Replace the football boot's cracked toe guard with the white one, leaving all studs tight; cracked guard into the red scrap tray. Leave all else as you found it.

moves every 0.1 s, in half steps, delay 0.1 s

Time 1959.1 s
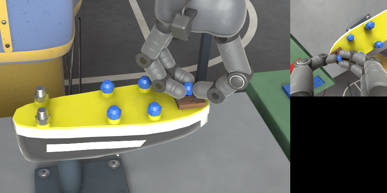C538 R521597381500600500410500543004t500484658i515511660m485511660e417464397

Rt500498500i500502500m500502500
Rt500497500i500503500m500503500
Rt500496500i500504500m500504500
Rt500494500i500509500m500509500
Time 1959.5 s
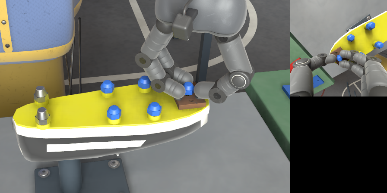C538 R521597381500600500409500542010t500481658i515513660m485513660e417464397

Rt500497500i500509500
Ri500506500m500505500
Rt500500501i500502500
hold
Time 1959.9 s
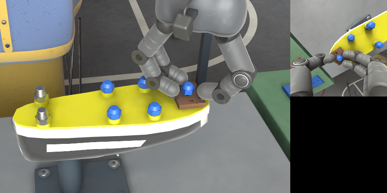C538 R521597381500600500409500543021t500478658i515521660m485521660e417464397

Ri500499500
R499498502500502500500
R500496500500506500500
R500496500500506500500t500505500i500495500m500495500
R499498502500504500500
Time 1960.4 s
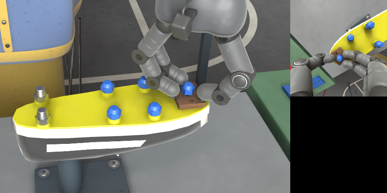C538 R521597380500600500411500545020t500478659i515520660m485520660e417464396

Rt500505500i500495500m500495500
Rt500504500i500495500m500495500
Rt500503500i500495500m500495500
Rt500500499i500495500m500495500
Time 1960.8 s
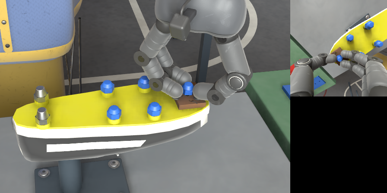C538 R521597380500600500411500546008t500484659i515514660m485514660e416464396

Rt500498500i500495500m500495500
Ri500498500m500494500
R502498501498498499500t500501499m500499499
R502498501500496500500t500503498i500499498m500498498
R502498501500494500500t500505498i500497498m500497497
